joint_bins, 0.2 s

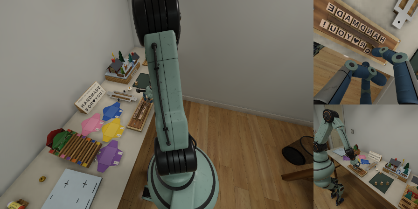R joints 68 26 126 57 30 -29, 211 -364 103, 33 1 -94, 1 -100 0, 33, tips 0 29 102, 19 11 147, -20 11 147. Torso joints 283. Base. Head -73 51. Camera -6 136 728, 18 -61 -77, -96 -29 0

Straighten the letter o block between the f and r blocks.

128 136 127 139 125 115 60 128 128 128 128 128 128 128 128 128 128 128 128 128 128 128
